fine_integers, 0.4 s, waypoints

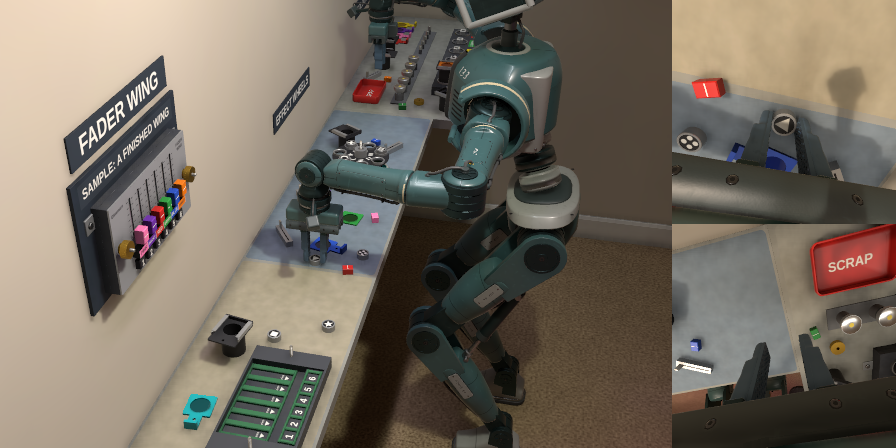R 383 -268 1018, -1 0 -100, 0 -100 0, 32. L 367 507 879, 0 0 -100, 100 -1 0, 25. Base. Camera -32 1954 1885, 20 -83 -53, -97 -24 0
38289,-26769,101771,-31408,-25,98,3233,36659,50686,87904,22236,22120,7,2526,0,0,0

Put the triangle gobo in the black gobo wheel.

38306,-26778,101779,-31408,-24,96,3233,36662,50686,88807,22246,22107,5,1439,-1,-1,1
